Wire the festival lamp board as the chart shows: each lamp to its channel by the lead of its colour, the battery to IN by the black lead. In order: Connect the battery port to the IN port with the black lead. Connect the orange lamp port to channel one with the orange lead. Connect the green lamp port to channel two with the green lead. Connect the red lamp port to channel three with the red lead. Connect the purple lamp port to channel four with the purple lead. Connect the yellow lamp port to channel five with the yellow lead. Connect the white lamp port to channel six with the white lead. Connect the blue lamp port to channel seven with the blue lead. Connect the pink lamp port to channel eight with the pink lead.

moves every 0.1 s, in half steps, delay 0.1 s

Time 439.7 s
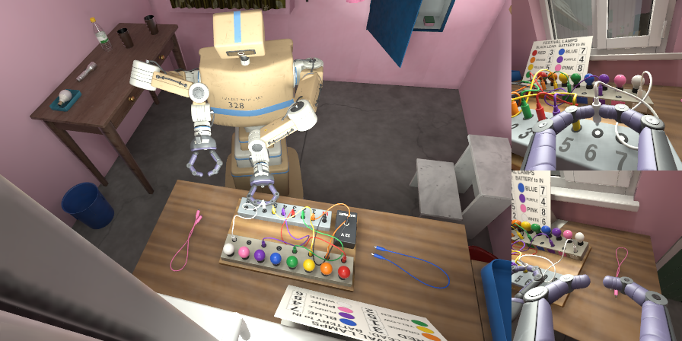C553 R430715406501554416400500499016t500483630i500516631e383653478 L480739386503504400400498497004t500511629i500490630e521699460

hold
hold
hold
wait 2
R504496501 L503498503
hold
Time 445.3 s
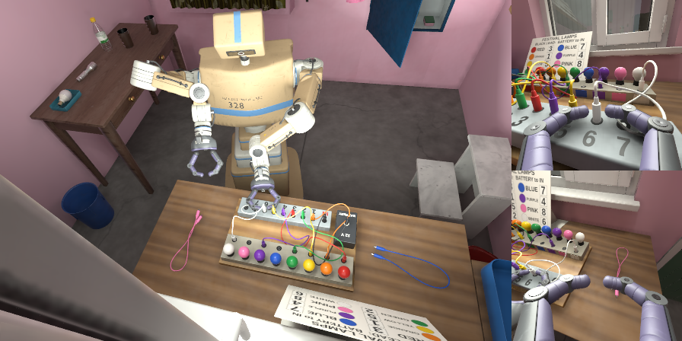C553 R430715405501554416400500499016t500483630i500516631e384653477 L480745385503503400400499497021t500519629i500482630e519702460

L503498505
L503502505
L505500505
L502484507
L502462509
L501442513e527486493
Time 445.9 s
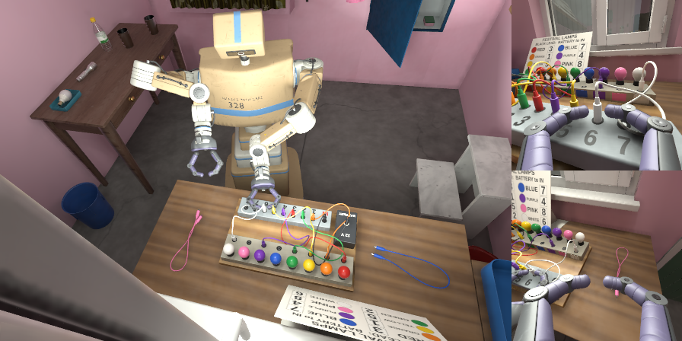C553 R430715405501554416400500498016t500483630i500516631e384653477 L480744386503503400400499497020t500519629i500482630e520702460

L500430516e542494490
L501426521e548512492
L498428532500500500500e545540493
L497438551e539586500
L500452562e530608510
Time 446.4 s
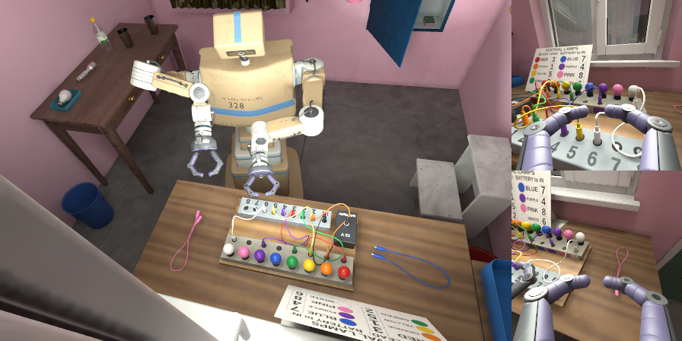C553 R430714405501554416400500498016t500483630i500516631e384653477 L479726393503505400400499497020t500519629i500482630e532710458

L504468555e519584513
L504480540e510544509
L500488523e505514503
hold
hold
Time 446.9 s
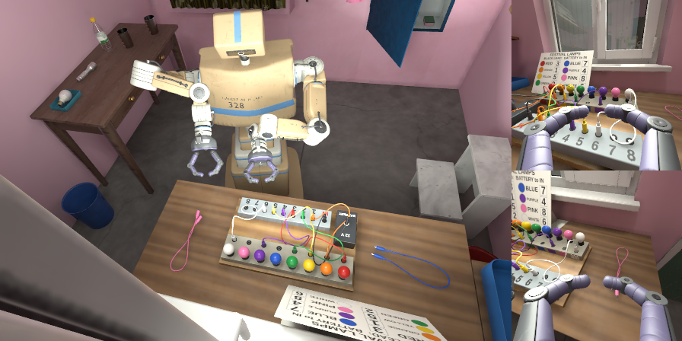C553 R430715405501554416400500498016t500483630i500516631e384653477 L479722400503504400400499497020t500519629i500482630e534724461

L501498504
hold
hold
hold
Rt500505500i500495500 L507496504499506504500
L517496505498512506500e546470492
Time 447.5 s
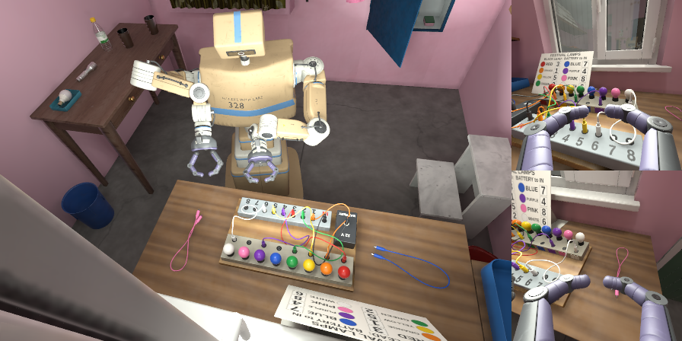C553 R430715405501554416400500498016t500483630i500516631e384653477 L479722400503504400400499497020t500519629i500482630e536723460

Rt500505500i500495500 L538494506502522509500e586442490
R506500502t500504500i500495500 L561486504508526510500e617410496
R529512501502498501500t500503500i500495500 L584478504519522507500e623438512
R549524501502496501500t500503500i500495500 L585468506526518503500e602472523
R553526502502494501500t500504500i500495500 L541472515525518498500e555414513
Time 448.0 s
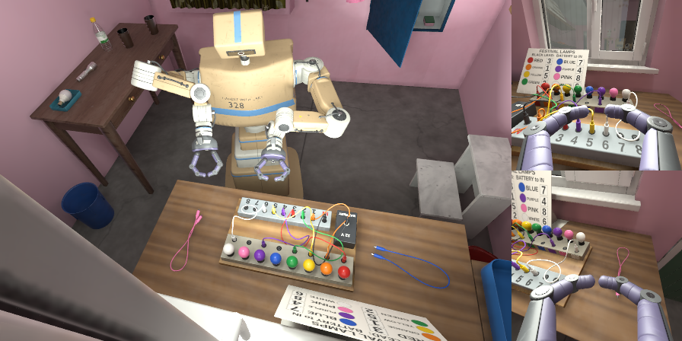C553 R434717405502555417400500498002t500490630i500509631e388654475 L493719401485511402401491514020t500519629i500482630e561711461

R543522503502496501500t500504500i500496500 L525482513522504496500e504322509
R531518502502496499500t500500499i500499499 L538484504519488493500e489316520
R531518502t500502498i500496497 L548484500518484494500e497380526
R533518501502496501500i500495497 L534488505518490494500e502432523
R535514501i500496498 L523488508518494494500e506458518
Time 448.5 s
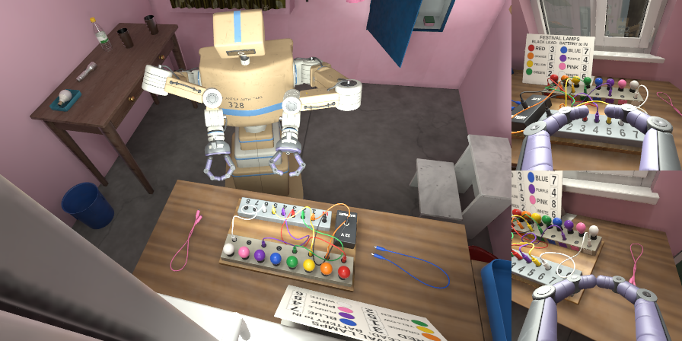C553 R443722405505557418400500495000t500492630i500506631e395656473 L502716402485526405401492513020t500519629i500482630e562681465

R537516502502496501500 L518486509518494494500e504466516
R564534501504494499500 L521486516525490492500e492446523
R592554498504490499500 L523488523534484488500e478430529
R589564493504492501500 L517490523532484490500e473442524
R562566485502494501500 L510494517522488494500e479464515
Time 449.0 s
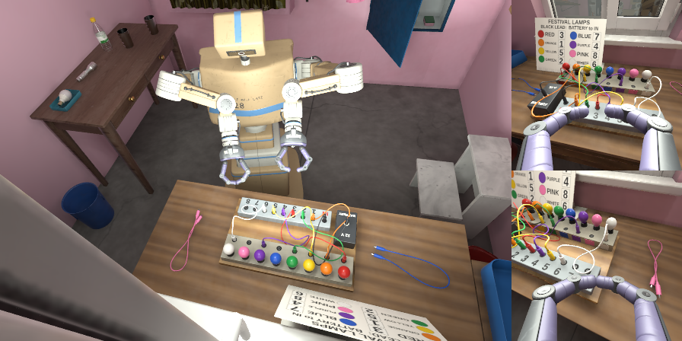C553 R461732404509560420401500489000t500492630i500505630e411664468 L509714405497548412400498502020t500519629i500482630e560664472

R535564478 L502496509513494497500
R514560477
R503548480t500501499 L497498503
R498532483i500497499
R497514481
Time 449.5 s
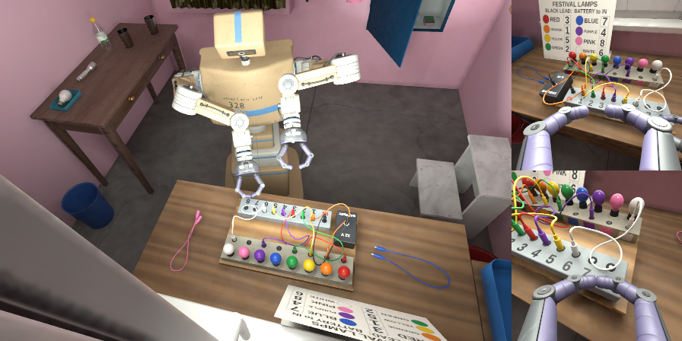C553 R468747398510560421401500488000t500492630i500505630e417675464 L510714407501555416400499498020t500519629i500482630e558662473

R492506475
R491500471
R492498469
R492498469t500504498i500494496
R490498468t500511493i500484488
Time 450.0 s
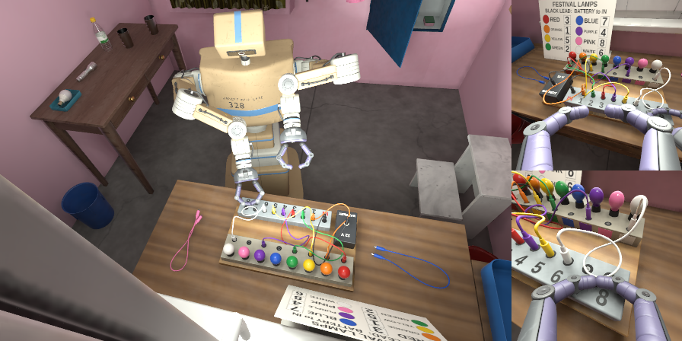C553 R467749392510560421401500487000t500492629i500505630e416677463 L510714407501555416400500498020t500519629i500482630e558662473

R490498468t500517488i500476479
R492496469t500518487i500474478
R493496471
R493496473
Ri500474479e494518492
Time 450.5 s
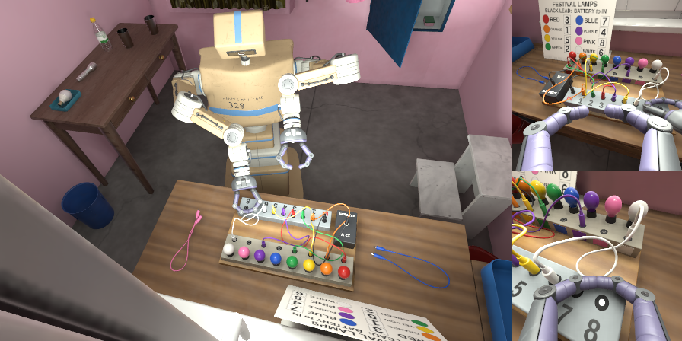C553 R465749383510560421401500487000t500494628i500504629e415680461 L510714407501555416400500498020t500519629i500482630e558662473

R497494503
R500490523
R504484538
R504484547
R503482551
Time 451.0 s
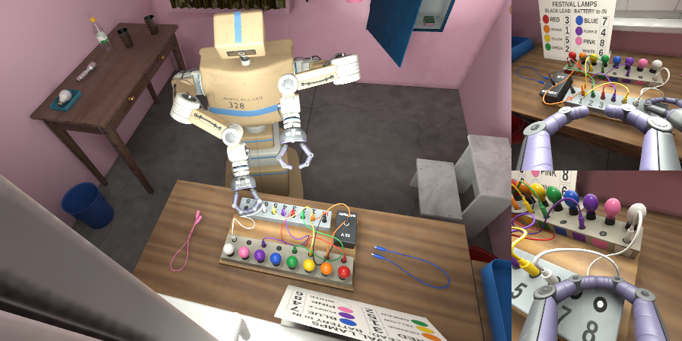C553 R465748385510560421401500487000t500494629i500504629e414679461 L510714407501555416400500498020t500519629i500482630e558662473

R501470552
R500452556t500513490i500478483
R498436562t500509493i500483488
R495430565t500505495i500489492
R494436554t500501498i500495496e495450528
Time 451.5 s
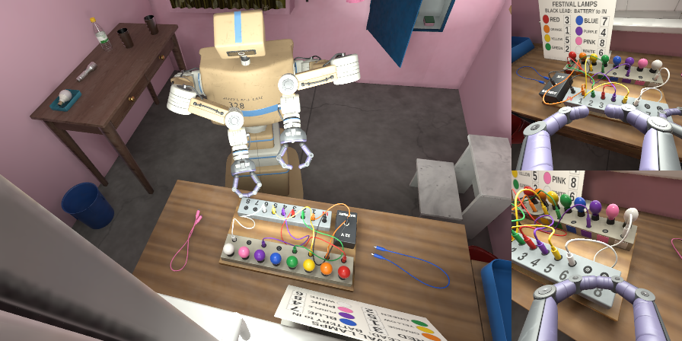C553 R465739399511560420401500487000t500494629i500504629e412670465 L510714407501555416400499498020t500519629i500482630e558662473

R494450540t500498500i500501500
R498472524t500498500i500502500
hold
R499496504
Rt500506496i500491494
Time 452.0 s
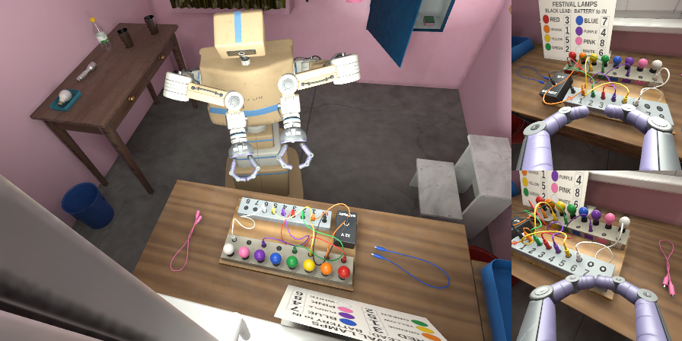C553 R465729407510560421401500487000t500491629i500506629e411662470 L510714407501555416400499498020t500519629i500482630e558662473

Rt500513491i500481485
Rt500517487i500476479
R498496501t500512491i500482485 L497496503
Rt500508494i500487490 L495496503
Rt500503497i500492494
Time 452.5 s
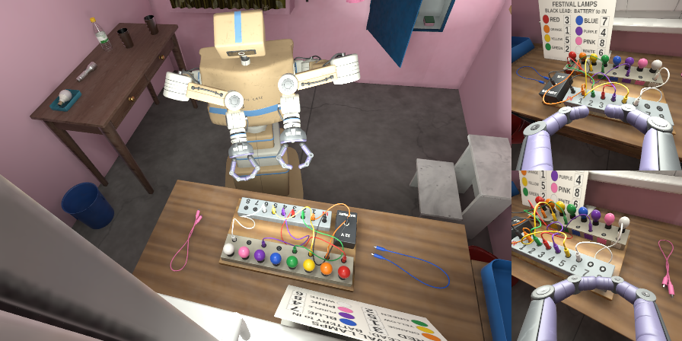C553 R464729407510560421401500487000t500493627i500504628e411662470 L510714407501555416400500498020t500519629i500482630e558662473

Rt500499500i500498499
Rt500496502i500504502
hold
R493494502t500498501
R485488502498502499500t500506497i500492495
